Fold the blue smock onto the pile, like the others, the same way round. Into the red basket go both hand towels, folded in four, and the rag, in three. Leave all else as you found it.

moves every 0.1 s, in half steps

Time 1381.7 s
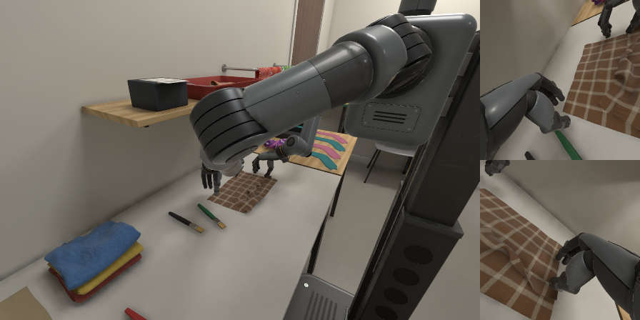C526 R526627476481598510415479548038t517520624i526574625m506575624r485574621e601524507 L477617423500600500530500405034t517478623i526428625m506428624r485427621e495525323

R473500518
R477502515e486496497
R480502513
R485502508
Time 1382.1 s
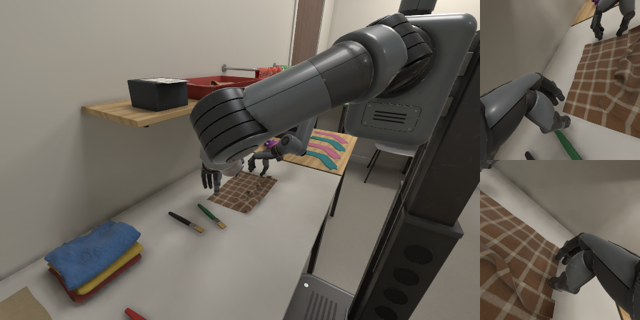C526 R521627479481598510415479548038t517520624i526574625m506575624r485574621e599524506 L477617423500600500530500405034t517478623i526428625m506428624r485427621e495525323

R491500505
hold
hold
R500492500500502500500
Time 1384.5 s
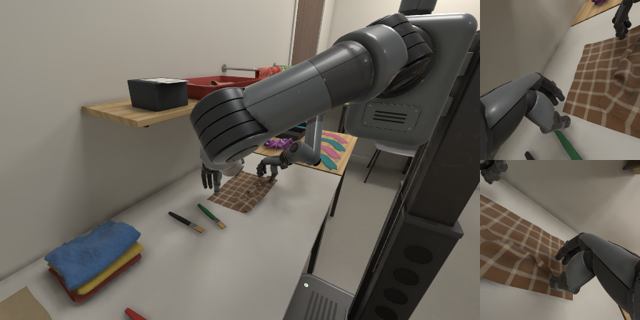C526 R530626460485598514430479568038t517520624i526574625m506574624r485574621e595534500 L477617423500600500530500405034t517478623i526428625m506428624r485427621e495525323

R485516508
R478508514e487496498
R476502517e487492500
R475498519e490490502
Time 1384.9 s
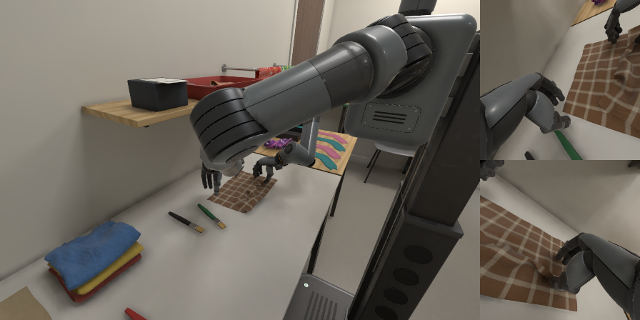C526 R526627463485598514430479568038t517520624i526574625m506575624r485574621e593534500 L477617423500600500530500405034t517478623i526428625m506428624r485427621e495525323

R478500518
R477500520
R478500518
R482498518
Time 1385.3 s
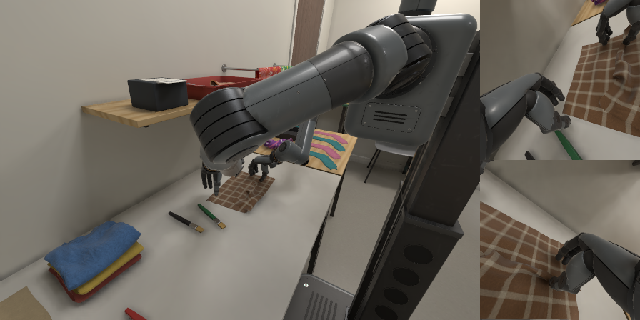C526 R521627467485598514430479568038t517520624i526574625m506575624r485574621e592533500 L477617423500600500530500405034t517478623i526428625m506428624r485427621e495525323

R489498513
R494500508
hold
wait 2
R503500499
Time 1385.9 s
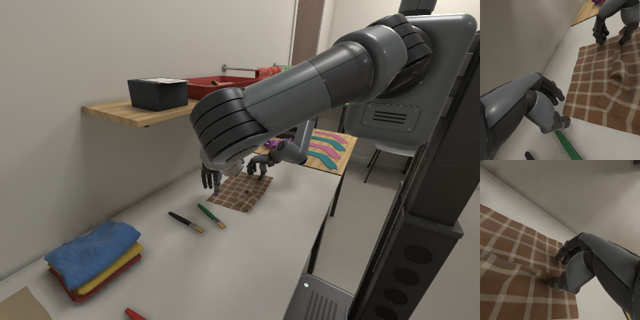C526 R519627468485598514430479568038t517520624i526574625m506575624r485574621e592532500 L477617423500600500530500405034t517478623i526428625m506428624r485427621e495525323

R506498496498496499500
R512498495499492497500
R517496493497486496500
R521496495494482495500e510474516
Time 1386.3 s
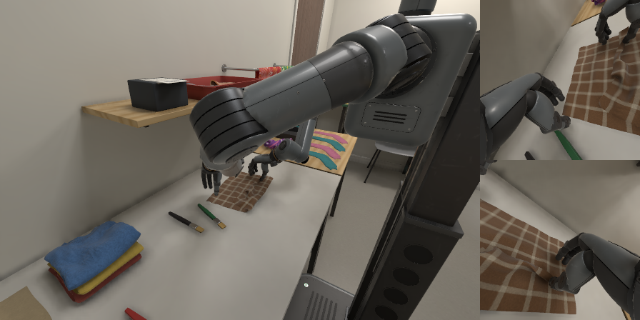C526 R522627467486598512426481564038t517520624i526574625m506575624r485574621e593531502 L477617423500600500530500405034t517478623i526428625m506428624r485427621e495525323

R521498503493478492500
R517500511494476490500
R516504517494478490500
R514504520494480490500
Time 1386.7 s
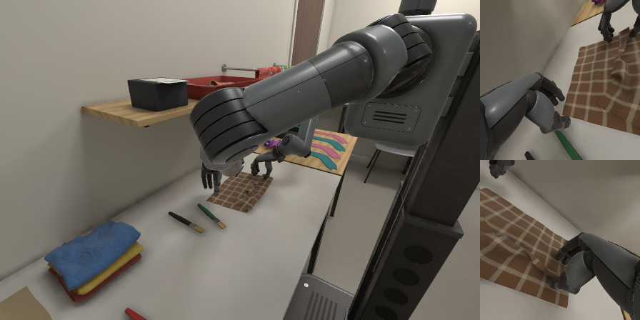C526 R526627469491599505415489552038t517520624i526574625m506575624r485574621e597524506 L477617423500600500530500405034t517478623i526428625m506428624r485427621e495525323

R514504522495480491500
R511504523496482494500
R505502521496488494500
R504502515497492496500
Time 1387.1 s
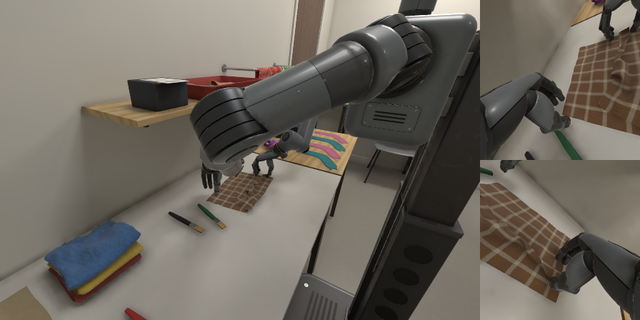C526 R528628473496600502409496541038t517520624i526574625m506575624r485574621e600519508 L477617423500600500530500405034t517478623i526428625m506428624r485427621e495525323

hold
hold
hold
Rt500503500i500498500m500497500r500496500
R500502500t500505500i500495500m500495500r501494499
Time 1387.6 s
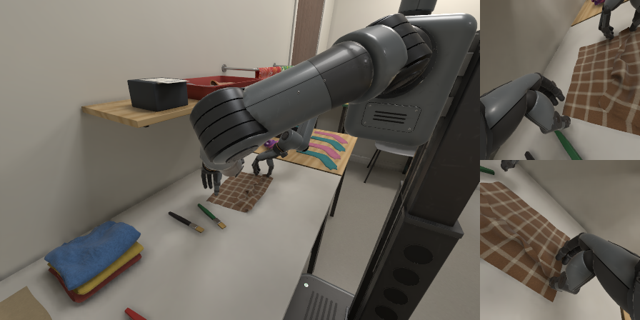C526 R528628474496600501408496539037t517520624i526574625m506574625r485573621e601519508 L477617423500600500530500405034t517478623i526428625m506428624r485427621e495525323

R503504499t500505500m500495500r501494499
Rt500504500i500495500m500495500r501494500
Rt500504500i500495500m500495500
Rt500504500i500495500m500495500r500496500
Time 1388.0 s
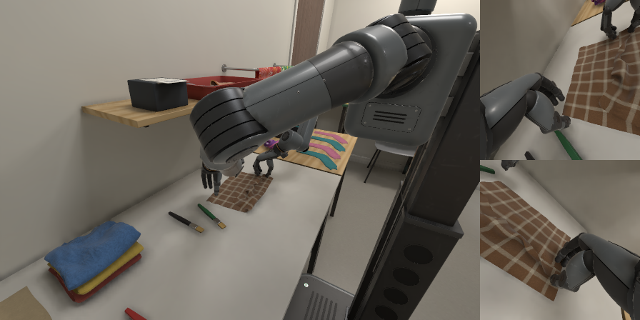C526 R529628474496600501408496540025t517526624i525567625m506567625r486566621e601519508 L477617423500600500530500405034t517478623i526428625m506428624r485427621e495525323

Rt500504500i500495500m500495500r500495500
Rt500504500i500495500m500495500r500495500
Rt500504500i500495500m500495500r500495500
Rt500505500i500495500m500495500r500495500
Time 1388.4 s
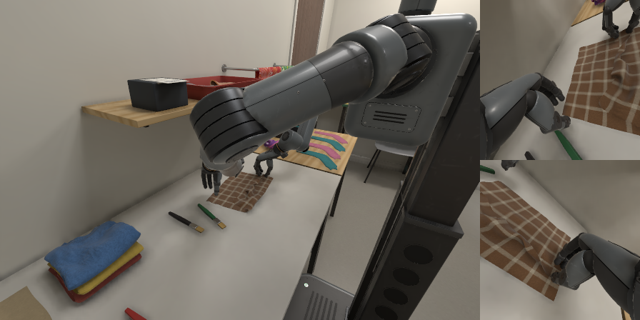C526 R529628474496600501408496540014t517530624i525561625m506561625r486560621e601519508 L477617423500600500530500405034t517478623i526428625m506428624r485427621e495525323

R500500500t500505500i500495500m500495500r500495500
Rt500505500i500495500m500495500r500495500
Rt500505500i499495500m500495500r500494500
Rt500505500i499494500m500495500r501494500
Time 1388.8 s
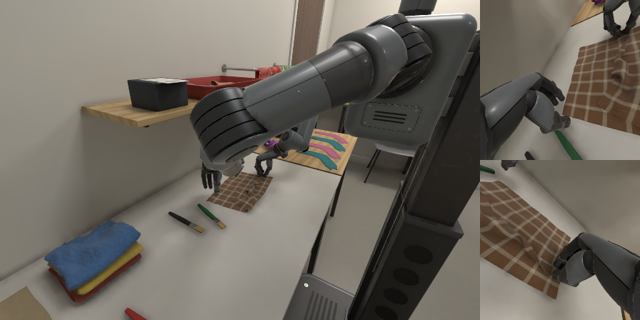C526 R529628474496600501408496540003t517536624i524555625m506555625r487554621e601519508 L477617423500600500530500405034t517478623i526428625m506428624r485427621e495525323

Rt500505500i499494500m500495500r501494500
Rt500505500i499494499m500495500r500495500
Rt500505500m500495500
Rt500507500
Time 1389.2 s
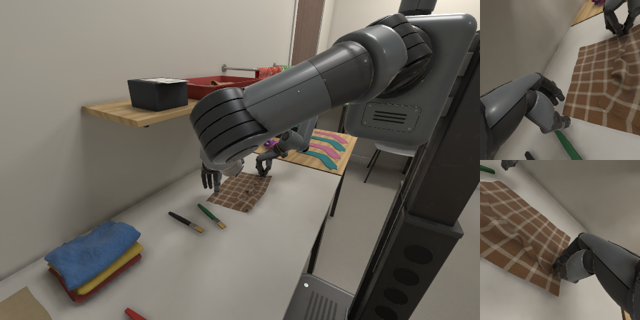C526 R529628474496600501408496540000t516539625i524551625m506550625r487548621e601519508 L477617423500600500530500405034t517478623i526428625m506428624r485427621e495525323

Rt501507498i500496499m500498499
Rt502515494i499490496m500495497
Rt503522491i499486494m500493496
Rt503523490i499485494m500492496
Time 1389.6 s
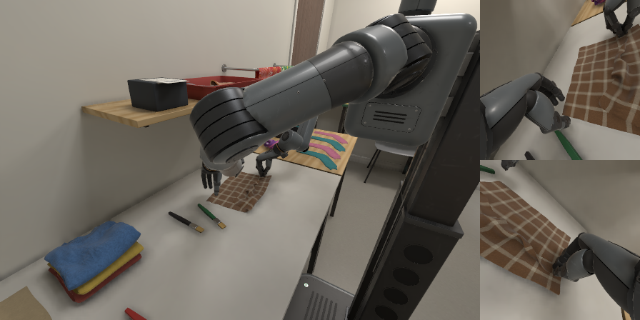C526 R529628474496600501408496540000t516542624i524550625m506548625r487547621e601519508 L477617423500600500530500405034t517478623i526428625m506428624r485427621e495525323

hold
hold
R499494502499500497500e493490501
R497488501e492484503
R497484501499500497500
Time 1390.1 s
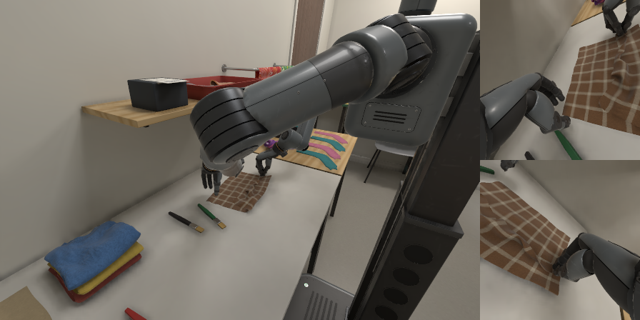C526 R529627474497600501408497540000t516542624i524550625m506548625r487547621e600518509 L477617423500600500530500405034t517478623i526428625m506428624r485427621e495525323

R497484501499500497500
R496482503499500497500
R496484503499500497500t504522491
hold
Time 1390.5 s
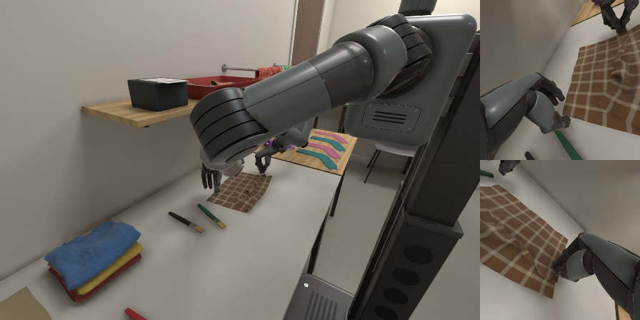C526 R528624475499600500408499540000t516542624i524550625m506548625r487547621e600514509 L477617423500600500530500405034t517478623i526428625m506428624r485427621e495525322

hold
Rt501500500i500502500m500503500r500504500
hold
hold
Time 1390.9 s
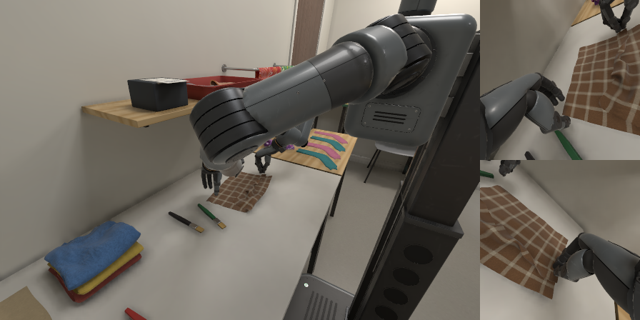C526 R528624475499600500408500540000t516541624i524552625m506551625r487550621e600514509 L477617423500600500530500405034t517478623i526428625m506428624r485427621e495525322

Rt501504499i500498499m500500499
Ri500497499m500499499
Rt501503499
hold
hold
hold
hold
hold
hold
hold
hold
hold
hold
hold
hold
hold
hold
Ri500498499
hold
hold
hold
hold
hold
hold
hold
Rt500503499
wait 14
R501496498r500501500 L508500502499504502500
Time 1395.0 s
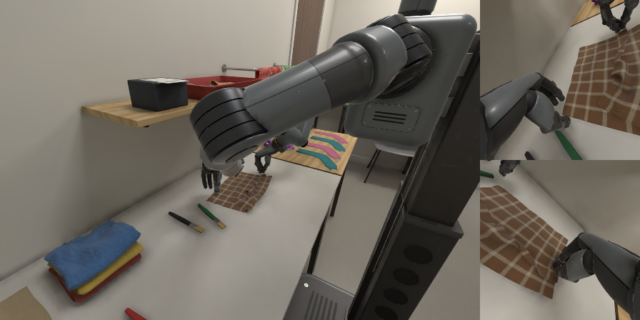C526 R528624475499600500408500540000t516542624i524553625m506551625r487551621e600514509 L477617423500600500530500405034t517478623i526428625m506428624r485427621e495525322

R502492496501500503500t500496500i500503501m500505501r499506500 L518500504499506502500
R501490494503502508500t500485500i501515501m500513500r499511500 L531500509500510500500
R503490490505502509500t500478500i502518501m500517501r498522501 L540502509501514498500
R504490488505500509500i502519500m500518500r498517500 L542502510500516500500
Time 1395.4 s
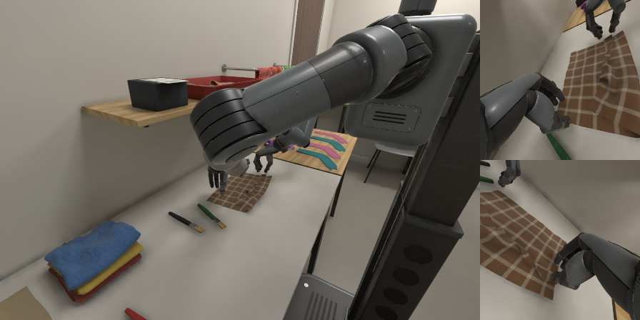C526 R528621473494600502409494540023t516526624i525567626m506565625r486567622e601515509 L484617425500600500522500402034t517478623i526428625m506428624r485427621e495525323

R504492487505500509500t501489500i501510499r499512499 L542504510500516500500
R503496486505502509500 L541504511500514500500
R502498483505502509500 L541504511500514500500
R502500483503502508500 L541506511500514500500
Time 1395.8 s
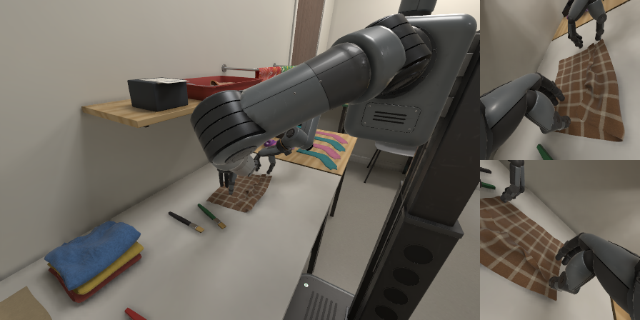C526 R528621470488599506410487541038t517519624i526574625m506574625r485575621e602518509 L493618427500600500511500401034t517478623i526428625m506428624r485427621e495526325

R500500482501502507500e494512495 L541506511500516500500
R501500485502502505500e493508496 L541506511500516500500
R501502485504502506500e494514495 L541506511501516498500
R500504482502502505500e494516495 L542508510501514498500
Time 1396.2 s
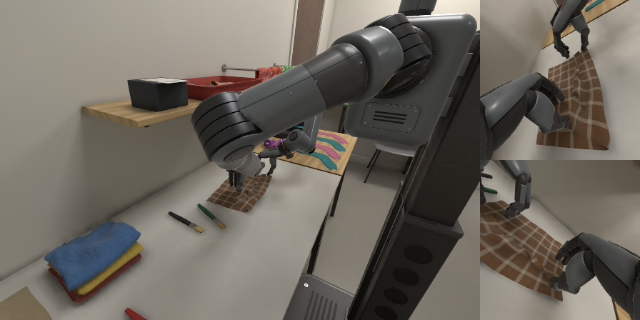C526 R528621467483598507411482542038t517519624i526574625m506574625r485575621e601521508 L502620429500600500499500400034t517478623i526428625m506428624r485427621e495527328

R499502484502502505500 L543506512500514500500
R501502485504502506500 L544508510500514500500
R501504485504502506500 L539506511503514499500
R502508487502502505500 L539510511503516499500
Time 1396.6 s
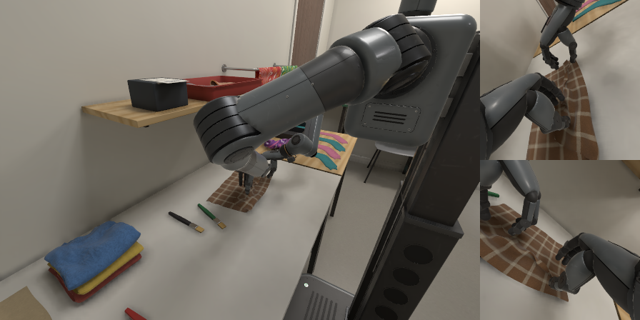C526 R528622464479597510413477543038t517519624i526574625m506574625r485575621e600524506 L511621432500600501488501401034t517478623i526428625m506428624r485427621e495529331

R500510491502502505500 L538514510500516500500
R501514494501500503500 L530522511500514500500
R501514498 L521530508502512501500
R500512500 L512530504
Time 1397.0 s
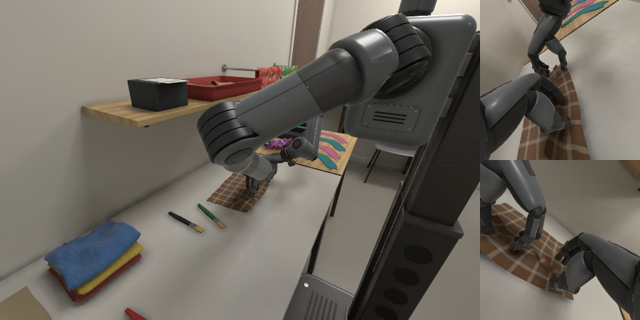C526 R528624463478597510413476543038t517519624i526574625m506574625r485575621e599527505 L517627434500600502478501402034t517478623i526428625m506428624r485427621e495532335

R501508498 L504522500
L500512500
hold
L500500500
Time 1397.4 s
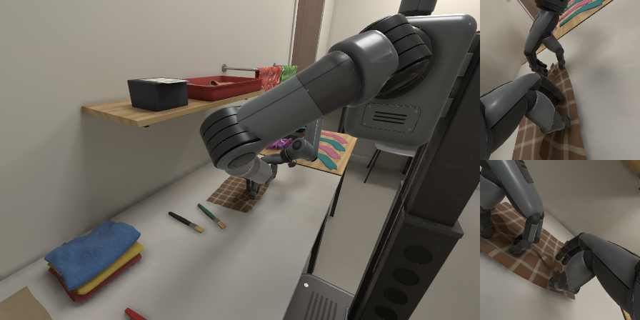C526 R528625462478597510413476543038t517519624i526574625m506574625r485575621e599528505 L517629434500600502478502402034t517478623i526428625m506428624r485427621e496534336

hold
hold
R500500500
L500502500
hold
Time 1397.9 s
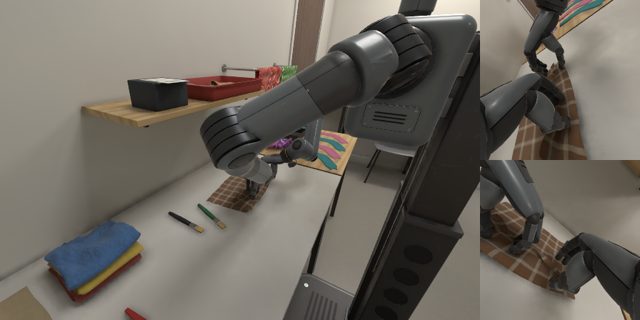C526 R528625462478597510413476543038t517519624i526574625m506574625r485575621e599528505 L517629434500600502479502402034t517478623i526428625m506428624r485427621e496534336

L500502500
L500504500
hold
L500502500
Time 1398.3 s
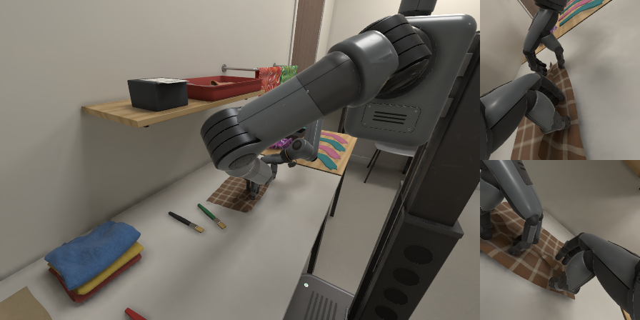C526 R528625462478597510413476543038t517519624i526574625m506574625r485575621e599528505 L517630434500600502479502402034t517478623i526428625m506428624r485427621e496535336

hold
hold
hold
L500502500
hold
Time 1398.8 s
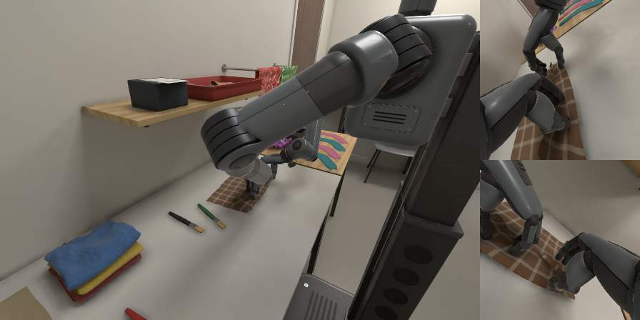C526 R528625462478597510413476543038t517519624i526574625m506574625r485575621e599528505 L517630434500600502479502402034t517478623i526428625m506428624r485427621e496535336

L503504499
L502504501
L500504500
hold
hold
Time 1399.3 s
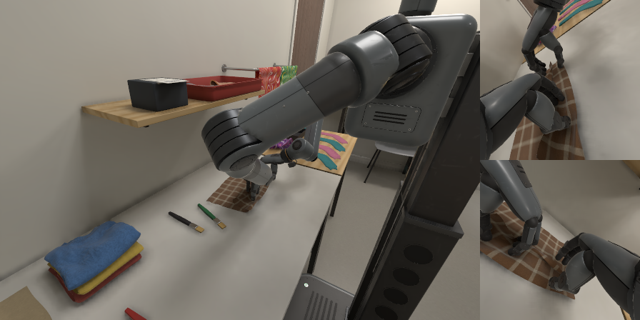C526 R528625462478597510413476543038t517519624i526574625m506574625r485575621e599528505 L517631434500600502479502402034t517479623i526428625m506428624r485427621e497535336

L500504500
hold
Lt499500500
Lt499500501
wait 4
R494500504499500497500
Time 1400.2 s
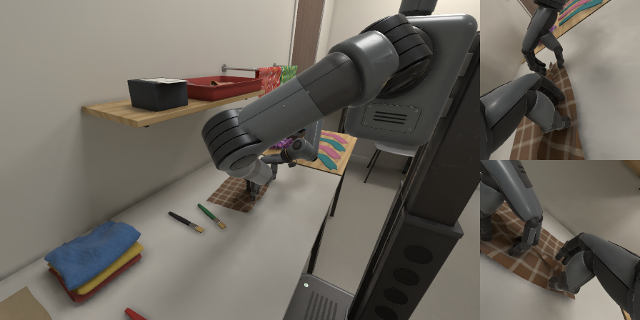C526 R528625462478597510413476543038t517519624i526574625m506574625r485575621e599528505 L517630434500600502479501402034t517478624i526428625m506428624r485427621e496535336

R489500508
R484500514498498495500
R482502518497498492500e489482504 L498504499
R485504522496498489500e490476506 L498504499501500498500
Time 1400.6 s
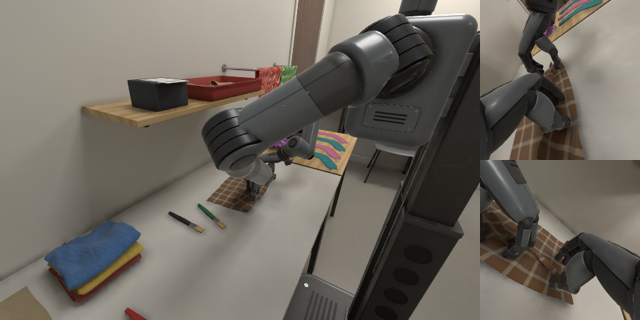C526 R526625465482598509412480543038t517519624i526574625m506574625r485575621e598526505 L517630434500600501479501402034t517478624i526428625m506428624r485427621e496535336

R493504523493496488500e496476507 Lt500501499
R501504525493496488500
R507506526495498488500
R509508522496498489500
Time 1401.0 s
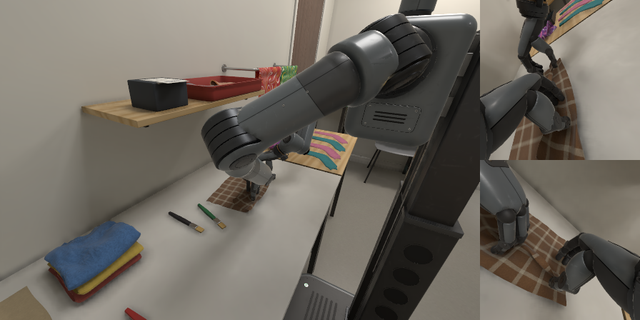C526 R526626470490599504409490541038t517519624i526574625m506574625r485575621e598521507 L517631434500600502479502402034t517479623i526428625m506428624r485427621e496535336

R510508521495500491500
R510508516497500492500
R507506512498500495500
R504504506 L499504497
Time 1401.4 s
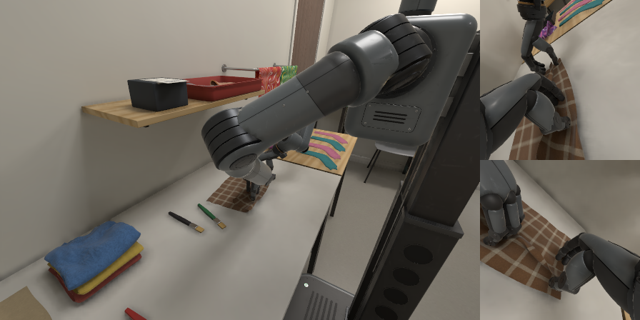C526 R528628473496600501409496541038t517519624i526574625m506574625r485575621e599519508 L517631434500600502479502402034t517479623i526428625m506428624r485427621e496535336

Lt500500501
hold
Lt500500501
hold
R500500500t500506500i500496500m500496500r500497500
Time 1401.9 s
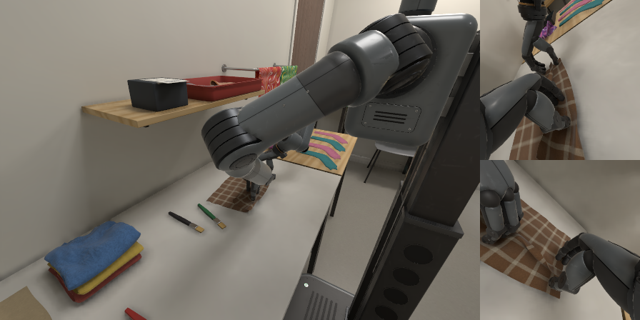C526 R528628474496600501409496541038t517519624i526574625m506574625r485575621e600519508 L517630434500600502479502402034t517478624i526428625m506428624r485427621e496535336

Rt500507500i499494500m500494500r500496500 Lt501500500
R499500502t500507500r500496500
Rt500505500i499494500m500494500r500496500
R497502501t500504500i499494500m500494500r500496500
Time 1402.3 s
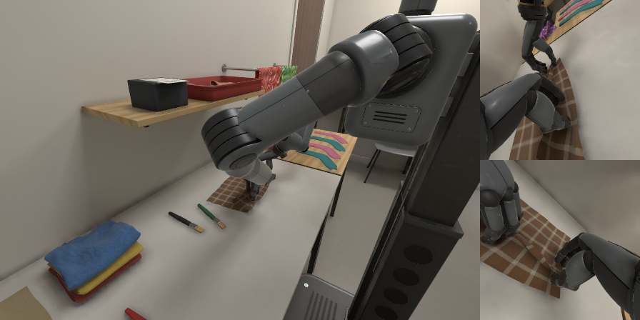C526 R528628474496600501409496541023t517527624i525567625m506567625r485569621e600519508 L517630434500600502479502402034t517478624i526428625m506428624r485427621e496535336

R497502501t500504500i499494500m500494500r500496500
R500500500498500499500t500505500i499494500m500494500r500496500 L500504500t500501500
Rt500505500i499494500m500494500r500496500
Rt500505500i499493500m500494500r500496500
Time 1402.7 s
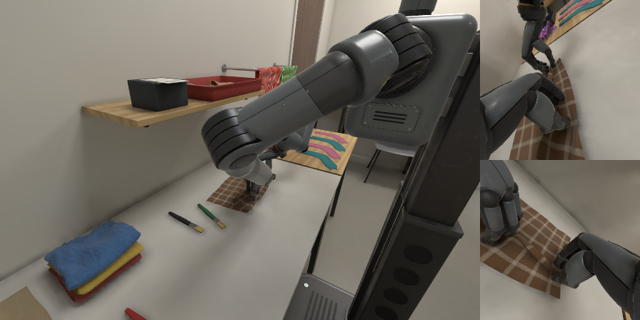C526 R528628474496600501409496541010t517533624i525559625m506559625r486565621e600519508 L517630434500600502478502402034t517479624i526428625m506428624r485427621e496535336

Rt500505500i499493500m500494500r500496500
Rt500505499i499493499m500494499r500496500
Rt500505500i499493499m500494499r500496500
Rt500505500i499494499m500494500r500496500
